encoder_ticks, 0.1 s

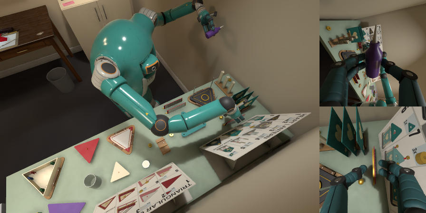R joints 76 35 -49 70 68 -62 86, 662 -42 99, 39 42 -82, 73 -68 0, 26, tips 0 -22 146, 12 21 147, -12 21 147. L joints -4 58 40 121 -62 60 -50, 399 340 301, 63 -74 -24, 2 -29 96, 31, tips 0 25 145, 12 -22 147, -12 -23 147. Torso joints 465. Base. Camera 473 -588 886, -24 48 -85, 92 38 -5
2908,2441,1489,2847,2824,1348,3030,26,0,-22,146,12,21,147,-12,21,147,2006,2707,2505,3429,1343,2729,1483,31,0,25,145,12,-22,147,-12,-23,147,465,0,0,2048

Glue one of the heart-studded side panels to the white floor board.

2928,2406,1476,2784,2825,1371,3015,26,0,-23,146,12,21,147,-12,21,147,2006,2707,2506,3430,1343,2729,1484,16,0,14,142,12,-12,144,-12,-14,145,465,0,0,2048
